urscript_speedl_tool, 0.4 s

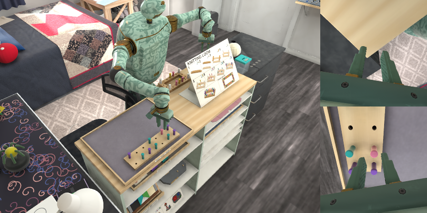R -7 964 915, 0 100 0, -84 0 54, 29. L 319 949 1680, 0 100 1, -99 0 16, 28. Base. Camera 1050, -1 67 74, 100 2 0

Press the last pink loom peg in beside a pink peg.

speedl(in_tool([0.000, 0.000, 0.061, 0.00, 0.00, 0.00]), a=5) # right
rq_move(188) # right
speedl(in_tool([0.000, 0.000, 0.000, 0.00, 0.00, 0.00]), a=5) # left
rq_move(191) # left
set_base([0.000, 0.000, 0.000])
